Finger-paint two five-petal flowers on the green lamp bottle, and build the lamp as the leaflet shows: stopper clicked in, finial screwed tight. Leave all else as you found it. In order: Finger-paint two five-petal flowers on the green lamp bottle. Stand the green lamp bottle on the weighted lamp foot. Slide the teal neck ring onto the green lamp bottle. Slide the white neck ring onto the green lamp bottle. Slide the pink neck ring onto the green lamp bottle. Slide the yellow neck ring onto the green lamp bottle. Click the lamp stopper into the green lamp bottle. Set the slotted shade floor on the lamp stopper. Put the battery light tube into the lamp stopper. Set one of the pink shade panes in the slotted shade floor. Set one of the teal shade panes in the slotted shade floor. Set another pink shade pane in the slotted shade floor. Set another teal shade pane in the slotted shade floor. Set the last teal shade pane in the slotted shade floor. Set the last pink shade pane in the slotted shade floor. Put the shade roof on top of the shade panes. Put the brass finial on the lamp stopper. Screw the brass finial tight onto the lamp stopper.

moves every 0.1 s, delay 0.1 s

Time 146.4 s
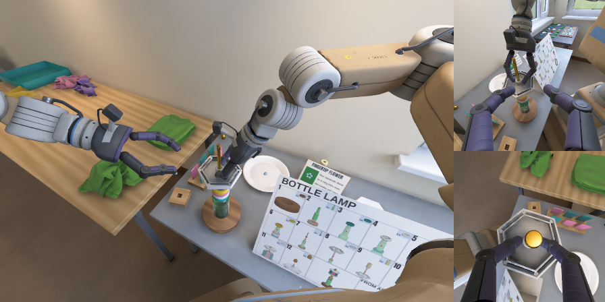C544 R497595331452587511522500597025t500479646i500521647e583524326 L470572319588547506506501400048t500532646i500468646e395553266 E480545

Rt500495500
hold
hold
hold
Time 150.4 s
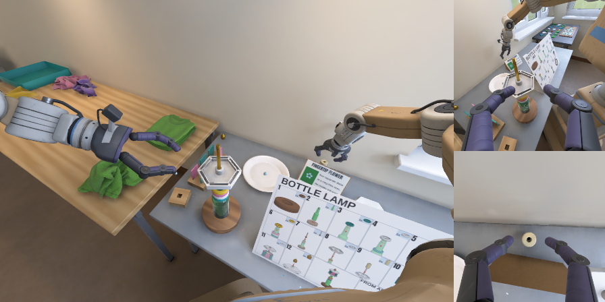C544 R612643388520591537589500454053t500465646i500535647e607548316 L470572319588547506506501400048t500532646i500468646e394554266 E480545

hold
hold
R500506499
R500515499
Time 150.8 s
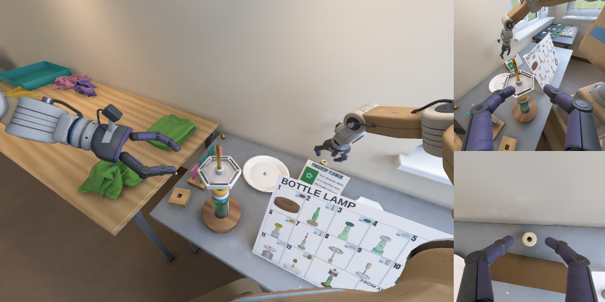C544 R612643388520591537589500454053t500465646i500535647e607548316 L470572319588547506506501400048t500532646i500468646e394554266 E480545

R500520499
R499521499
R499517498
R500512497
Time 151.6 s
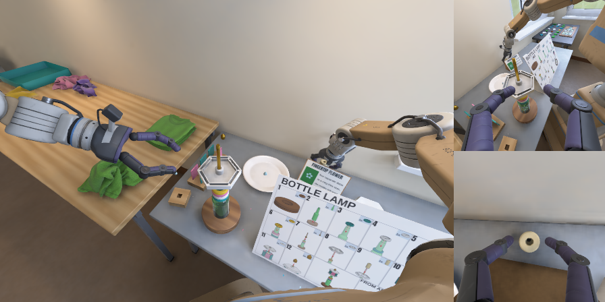C544 R613656388520591537589500454053t500465646i500535647e601557318 L470572319588547506506501400048t500532646i500468646e394554266 E480545

R499497499
Rt500505500i500495500
Rt500505500i500495500
Rt500505500i500495500
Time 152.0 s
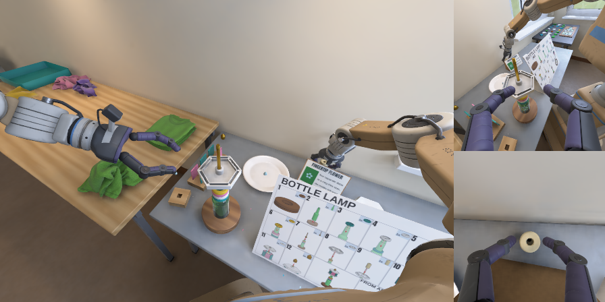C544 R612656388520591537589500454043t500470646i500530647e601557318 L470572319588547506506501400048t500532646i500468646e394554266 E480545

Rt500505500i500495500
Rt500505500i500495500
Rt500505500i500495500
Rt500505500i500495500
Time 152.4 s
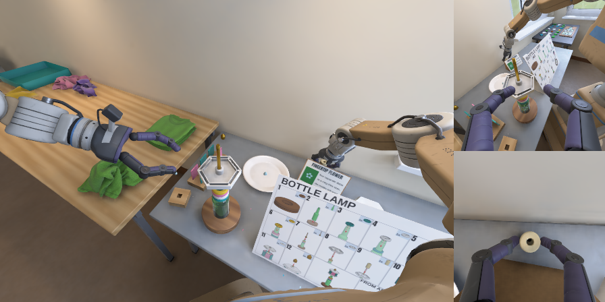C544 R612655388520591537589500454030t500477646i500524647e601557318 L470572319588547506506501400048t500532646i500468646e394554266 E480545

Rt500505500i500495500
Rt500503499i500495499
Rt500509497i500486495
Rt500514494i500477491
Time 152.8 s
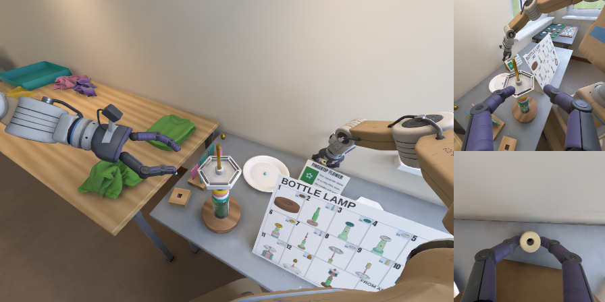C544 R612655388520591537589500454027t500479646i500523647e601557318 L470572319588547506506501400048t500532646i500468646e394554266 E480545

Rt500516494i500476490
Rt500517493i500476490
hold
hold
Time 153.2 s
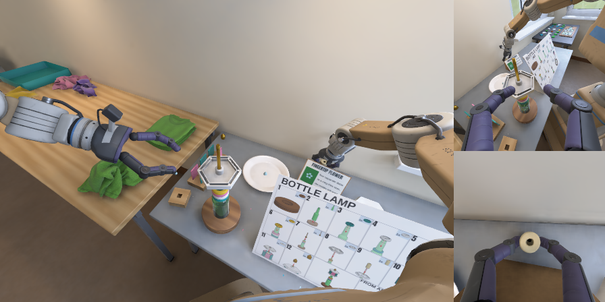C544 R612656388520591537589500454024t500480646i500521646e601557318 L470572319588547506506501400048t500532646i500468646e394554266 E480545

R499486498t500516494
R498474498
R493463499500498500500
R486455500500494500500
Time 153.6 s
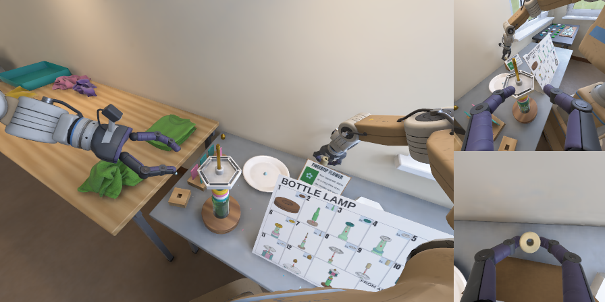C544 R611647388519591538589500455024t500480646i500521646e605550317 L470572319588547506506501400048t500532646i500468646e394554266 E480545

R481447501500490500500
R478442501500488500500
R473441498499487500500
R469443494499486500500
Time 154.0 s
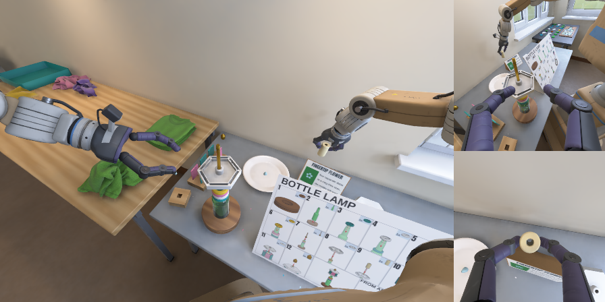C544 R602624389513590541595500470024t500480646i500521646e612538313 L470572319588547506506501400048t500532646i500468646e394554266 E480545

R464446489499485500500
R460451485499484500500
R456456480499485500500
R453460477499485500500
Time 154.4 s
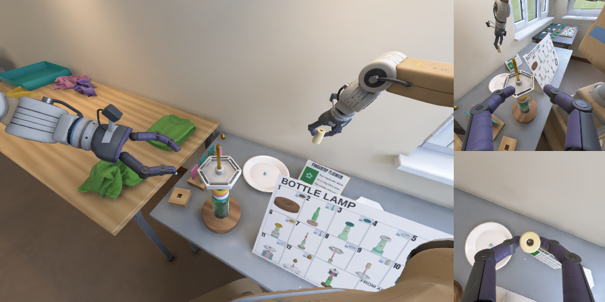C544 R585603383503590543600500492024t500480646i500521646e614530311 L470572319588547506506501400048t500532646i500468646e394554266 E480545

R452464474499485500500e492482504
R450466472499485500500e489474504
R451469472499485500500e484470505
R450470471499486500500e480467505
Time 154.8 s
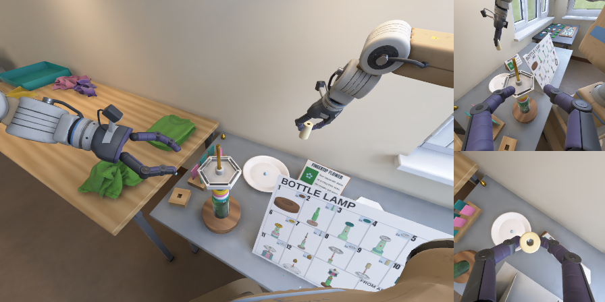C544 R567591374495590543599500511024t500480646i500521646e613524311 L470572319588547506506501400048t500532646i500468646e394554266 E480545

R449471470499487500500e477467505
R450472469499488500500e474467504
R449472468499488500500e471466502
R449472469499489500500e468466500
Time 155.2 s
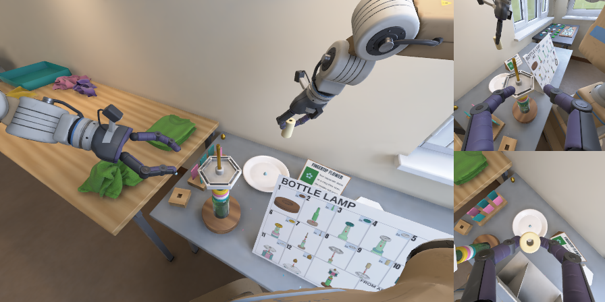C544 R543577360487590541595499532024t500480646i500521646e601506312 L470572319588547506506501400048t500532646i500468646e395554266 E480545

R449473469498490500500e466470500
R449473468498491500500e464473500
R449475468499492500500e463476498
R449475468500492501500e461478496
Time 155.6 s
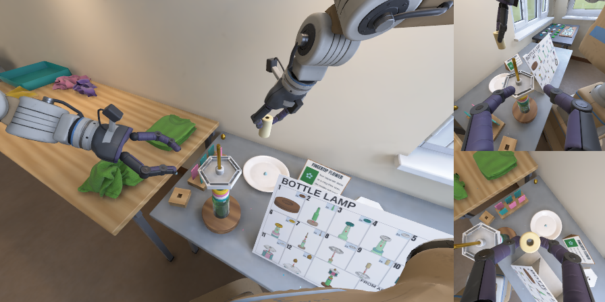C544 R525568348482591539590499543024t500480646i500521646e591496312 L470572320588547506506501400048t500532646i500468646e395554266 E480545

R450475468500493501500e460480494
R452476469499494500500e459482492
R457480473499496500500e462486491
R466486478499497500500e469491492
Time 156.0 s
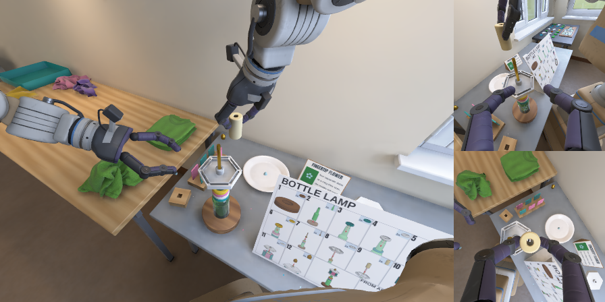C544 R502557334479591537586499552024t500480646i500521646e570485307 L470572320588547506506501400048t500532646i500468646e395554266 E480545

R480499486e481498498
R491509493500499501500
R498509497
hold
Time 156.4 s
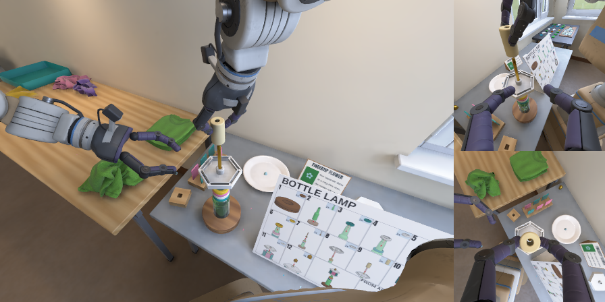C544 R496559330478591536585499553024t500480646i500521646e564484307 L470572320588547506506501400048t500532646i500468646e395553266 E480545

hold
hold
hold
hold
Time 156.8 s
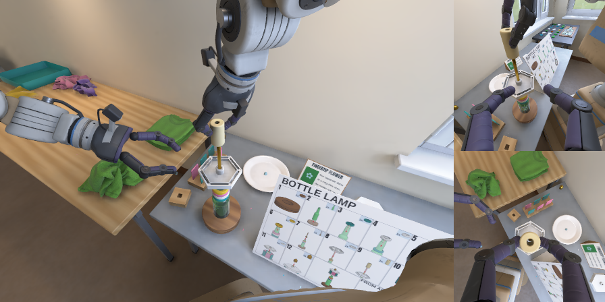C544 R496559330478591536585500553024t500480646i500521646e564485307 L470572320588547506506501400048t500532646i500468646e395554266 E480545

R502499500
hold
R502499499
hold
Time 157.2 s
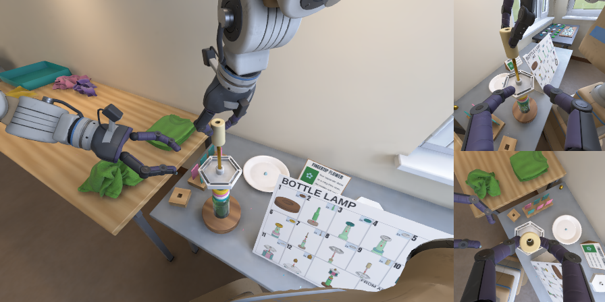C544 R496559331478591536585500553024t500480646i500521646e564485307 L470572320588547506506501400048t500532646i500468646e395553266 E480545

hold
R500504499
R500509499
R501511499
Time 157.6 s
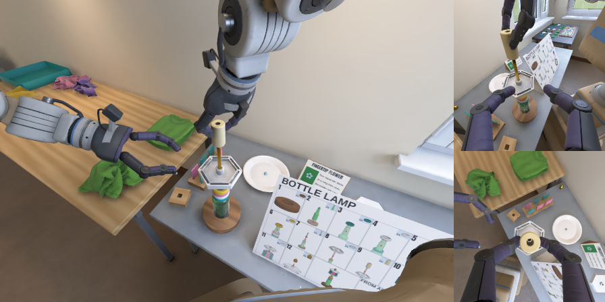C544 R496561331478591536585500553024t500480646i500521646e564486308 L470572320588547506506501400048t500532646i500468646e395553266 E480545

R501512498
R501516499
R501522499
R500527499
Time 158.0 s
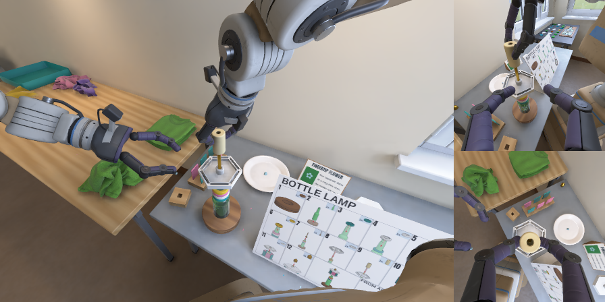C544 R496569331478591536585500553024t500480646i500521646e563489311 L470572320588547506506501400048t500532646i500468646e395553266 E480545

R501530498
R501526498
R501520499
R501514499
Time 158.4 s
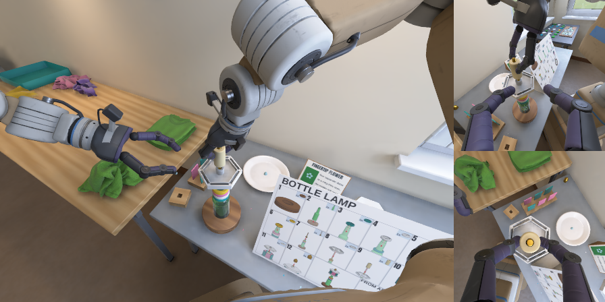C544 R496580331478591536585500553024t500480646i500521646e559495316 L470572319588547506506501400048t500532646i500468646e395553266 E480545

R501509498
R501504498
hold
R501499499499500500500
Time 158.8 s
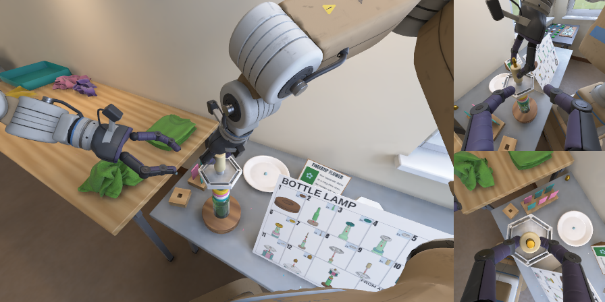C544 R496583331478591536585500553024t500480646i500521646e559497317 L470572319588547506506501400048t500532646i500468646e395554266 E480545

hold
hold
Rt500513496i500482494
Rt500504499i500494499
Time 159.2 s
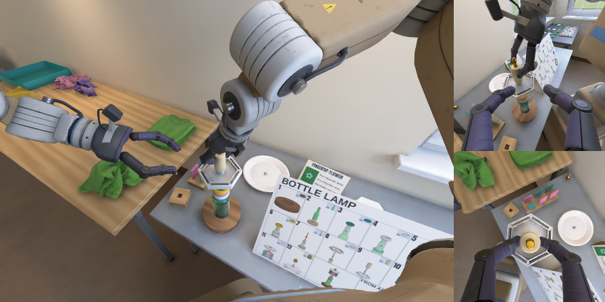C544 R496583331478591535585500553024t500480646i500521646e559497317 L470572320588547506506501400048t500532646i500468646e395554266 E480545

Rt500499500i500501500
Rt500497500i500503500
R500500499t500495500i500505500
Rt500490500i500509500
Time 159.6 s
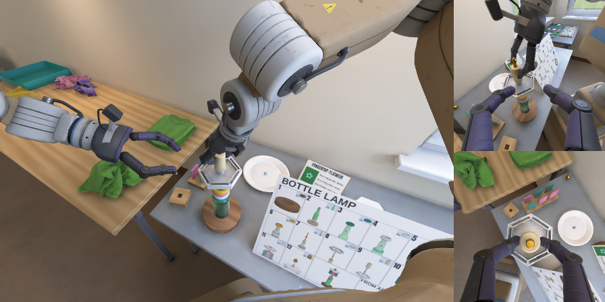C544 R496583331478591535585500553029t500477646i500523646e559497317 L470572320588547506506501400048t500532646i500468646e395554266 E480545

hold
Rt500495500i500505500
hold
hold
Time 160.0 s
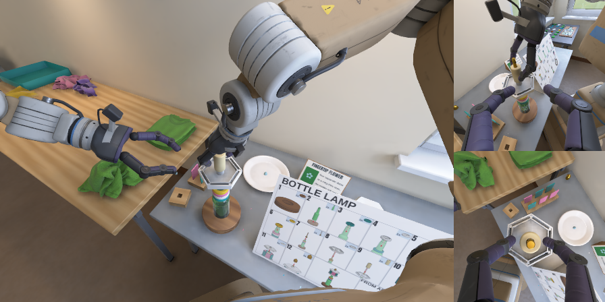C544 R496583331478591535585500553046t500468646i500531647e559497317 L470572319588547506506501400048t500532646i500468646e395554266 E480545

hold
hold
R503490495 L496490504500497499500t500488500i500511500
R505481492e507487492 L492482510500495497500e493486499
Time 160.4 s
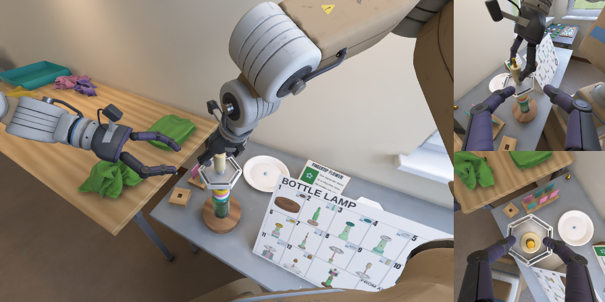C544 R496582330478591535585500553046t500469646i500531647e559496316 L469570320588546507508501400045t500530646i500469646e395553266 E480545

R508475490500499500500 L491480512501495497500t500488500i500511500e492483497
R512473491500497500500 L492482510501495497500t500495500i500505500e492485498
R520478498500489500500 L496489505i500504500
R526486504500482500500 L499496501t500497499i500505499
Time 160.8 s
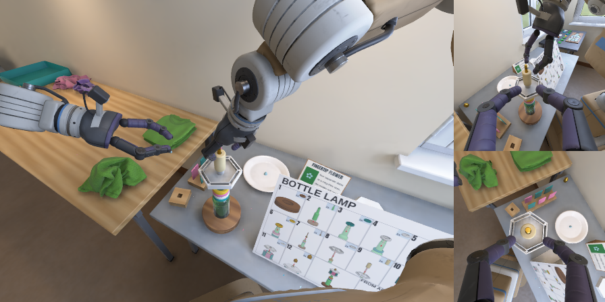C544 R502572328475591534580500559046t500469646i500531647e569491313 L466564325590542513514501401023t500519646i500479646e392548265 E480545

R526490506500485500500 Lt500490496i500514495
R520494505500492500500 Lt500497499i500504499
R509496502 Lt500503501i500498501
R502498499500499499500
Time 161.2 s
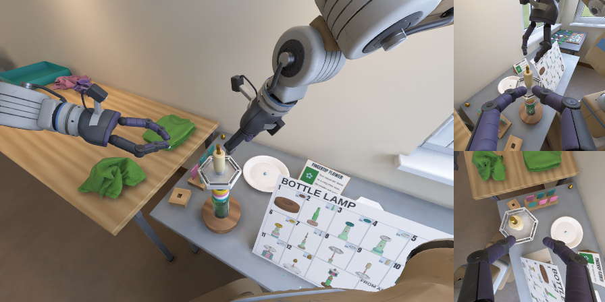C544 R509570330470591530571501571046t500469646i500531647e581493313 L466564325590543513514501401009t500513644i500488644e391547265 E480545

hold
Li500498501
hold
hold
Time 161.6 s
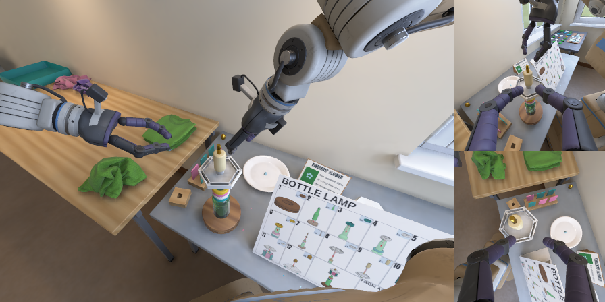C544 R509570330470591529570500571046t500469646i500531647e583493313 L466564325590542513514501401020t500519646i500482646e391548265 E480545

L502499498
L503499498
hold
L501498498
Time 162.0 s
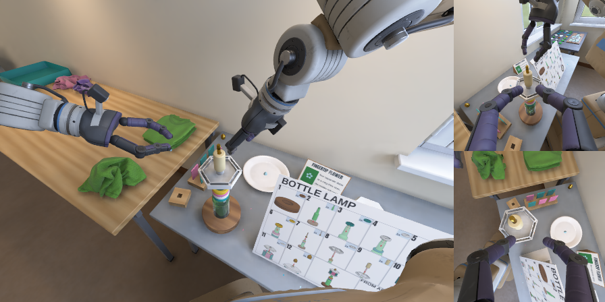C544 R509570330470591529570500571046t500469646i500531647e582493313 L467564325590542513514501401020t500519646i500482647e392548265 E480545

hold
hold
B500500499
B499502494
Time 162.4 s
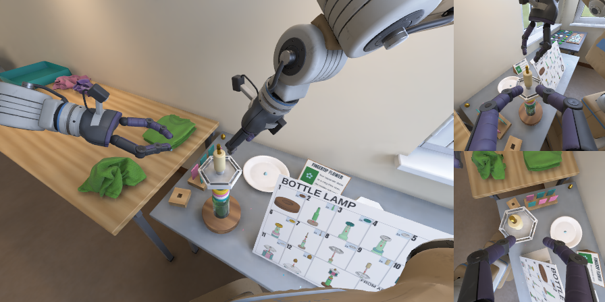C544 R509570330470591529570500571046t500469646i500531647e582493313 L467564325590542513514501401020t500519646i500482647e392548265 E480545

B499505486
B498508477
B498512468
B497515459
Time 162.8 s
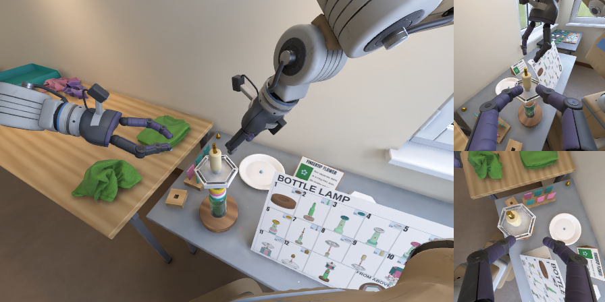C544 R509570330470591529570500571046t500469646i500531647e582493313 L467564325590543513514501401020t500519646i500482647e391548265 E480545

B497518451
B497520445
B496522438
B496525431
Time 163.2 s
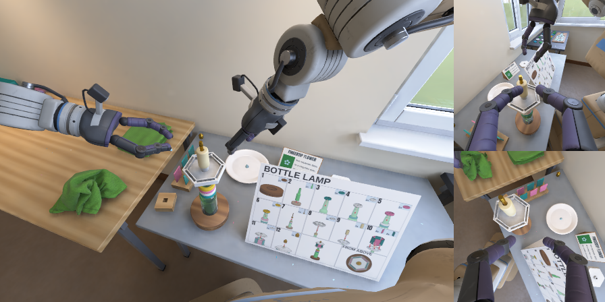C544 R509570330470591529570500571046t500469646i500531647e581493315 L467564325590542513514501401020t500519646i500482647e392548263 E480545

B496527426
B496528424
B496530419
B496530417
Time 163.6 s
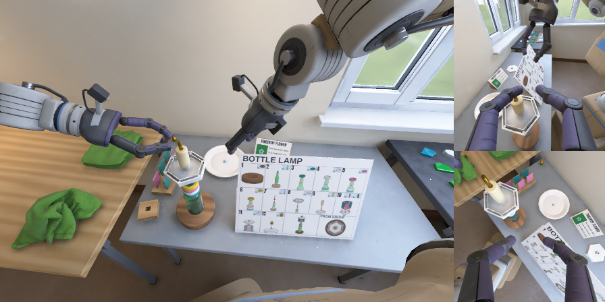C544 R509570330470591529570500571046t500469646i500531647e582493313 L467564325590542513514501401020t500519646i500482647e391548265 E480545

B495530417
B495530417
R500498498 B496530419
B496530420
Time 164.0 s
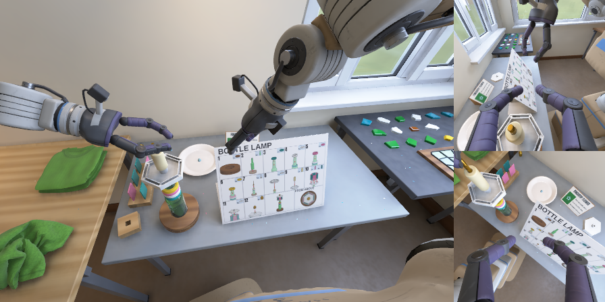C544 R509570330470591529570500571046t500469646i500531647e582493313 L467564325590542513514501401020t500519646i500482647e391548265 E480545

B496528424
B496526428
B496524435
B496522439
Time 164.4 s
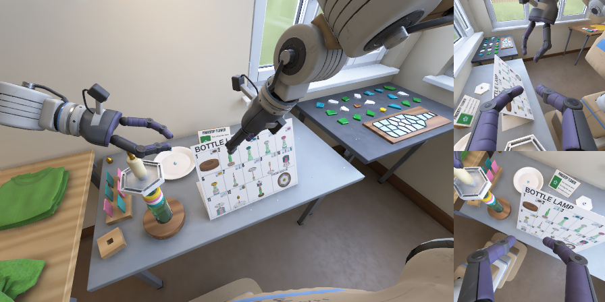C544 R509570330470591529570500571046t500469646i500531647e582493313 L467564325590542513514501401020t500519646i500482647e392548265 E480545

B497519446
B498516455
B498514462
B498511471
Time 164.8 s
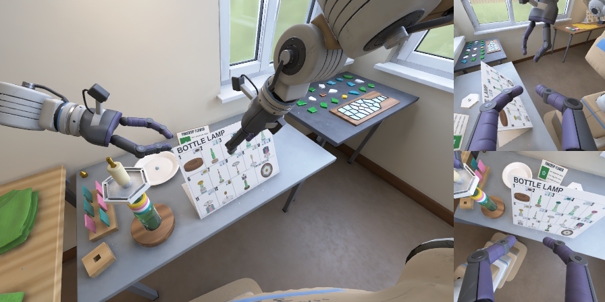C544 R509570330470591529570500571046t500469646i500531647e583493313 L467564325590542513514501401020t500519646i500482647e392548265 E480545

B498508479
B499504489
hold
hold
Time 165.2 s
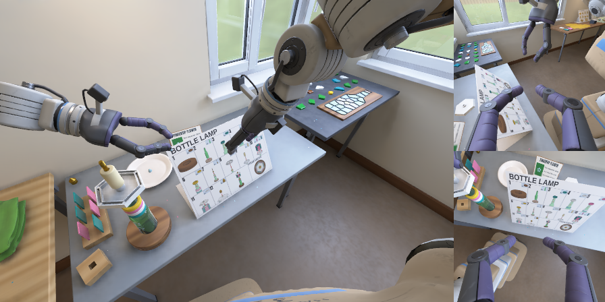C544 R509569330470591529570500571046t500469646i500531647e583493313 L467564325590542513514501401020t500519646i500482647e392548265 E480545

hold
hold
hold
L490495497503500503500
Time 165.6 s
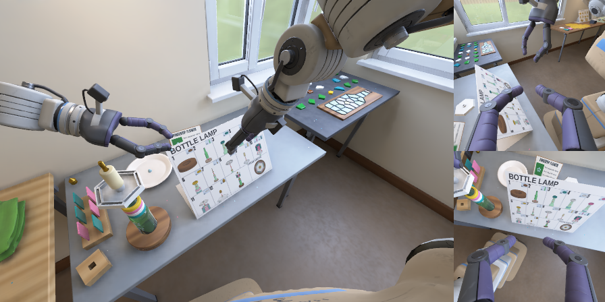C544 R509570330470591529570500571046t500469646i500531647e582493313 L467564325590542513514501401020t500519646i500482647e392548265 E480545

L477491496506501508500e488477493
L464488494510502513500e479461487
L453486493513503517500e479451480
L446489491515505522500e482446477
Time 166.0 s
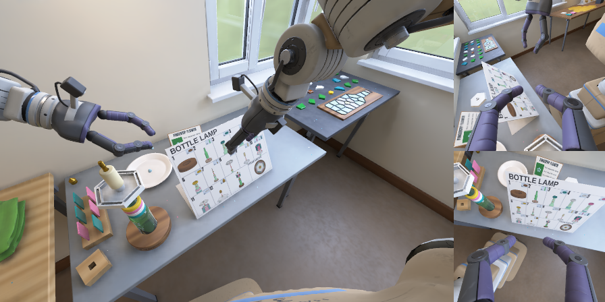C544 R509570330470591529570500571046t500469646i500531647e582493313 L452560324581555518510517402021t500519646i500482647e384534259 E480545

L442493489516507526500e486446474
L443499488515508527500e491455474
L442503488515508528500e494461475
L444512488513510528500e496472478
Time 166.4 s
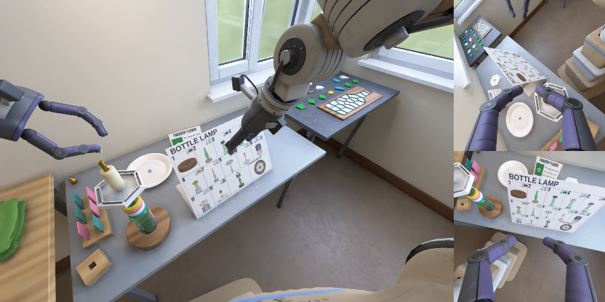C544 R509570330470591529570500571046t500469646i500531647e582493313 L426560319558577526489539409021t500519646i500482647e378515247 E480545

L447520488511511528500e496484483
L452531488509511529500e495495488
L459539489507511528500e494503492
L465547490505512526500e495509497
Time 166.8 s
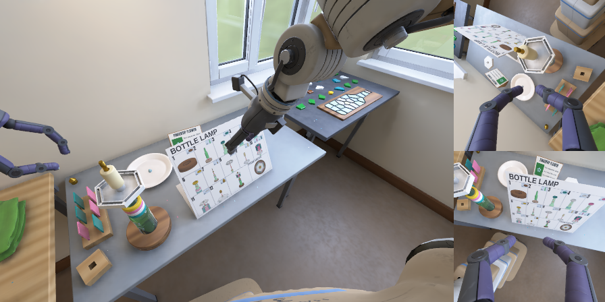C544 R509570330470591529570500571046t500469646i500531647e583493313 L407571315532590530462542418021t500519646i500482647e376511241 E480545

L471551492503512524500e496513502
L476554493501511523500e498515507
L479555493500510521500
L481556493499510519500
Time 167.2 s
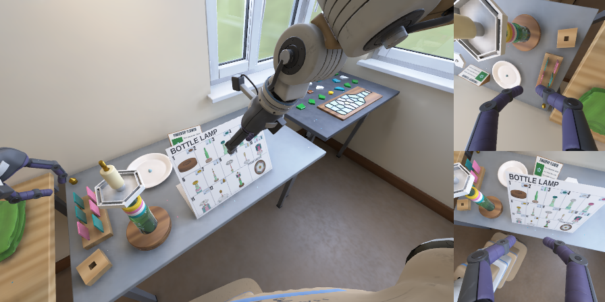C544 R509569330470591529570500571046t500469646i500531647e583493313 L393593312506595530436527428021t500519646i500482647e374516240 E480545

L482557494499509517500
L483557494498508515500
L483556493498507513500
L486551494498506510500
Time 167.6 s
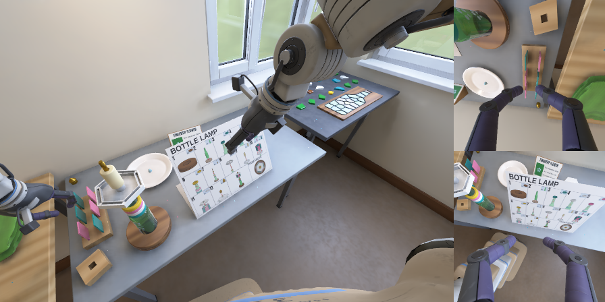C544 R509570330470591529570500571046t500469646i500531647e583493313 L384618309488595527423508437021t500519646i500482647e374526245 E480545

L489545495499504507500
L494534498500502504500
L499524499
L502512499
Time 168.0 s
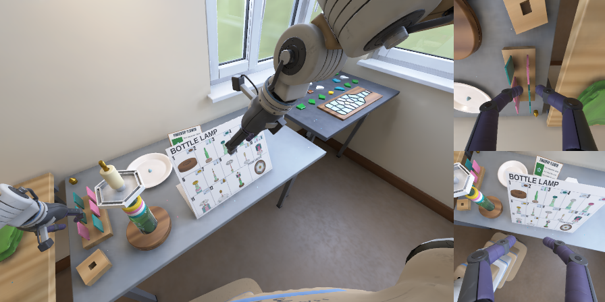C544 R509569330470591529570500571046t500469646i500531647e583493313 L379637308481595526419500441021t500519646i500482647e375538249 E480545

hold
hold
hold
hold
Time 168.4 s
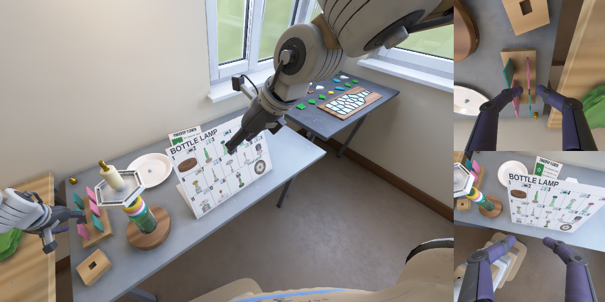C544 R509569330470591529570500571046t500469646i500531647e583493313 L380638308481595526420500441021t500519646i500482647e375539249 E480545

hold
L500498500
L500498501
hold
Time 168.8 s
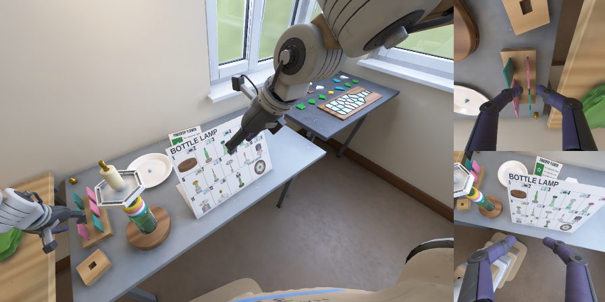C544 R509570330470591529570500571046t500469646i500531647e583493313 L379638308481595526420500441021t500519646i500482647e375539249 E480545

hold
hold
L501507499
L502516499
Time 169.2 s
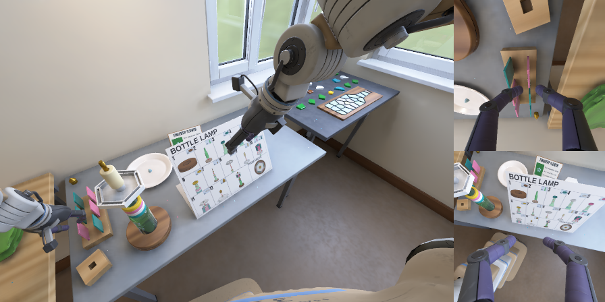C544 R509570330470591529570500571046t500469646i500531647e583493313 L379638309481595526420500441021t500519646i500482647e375539249 E480545

L501518499e506512507
L501514499e505508506
L501508499
hold
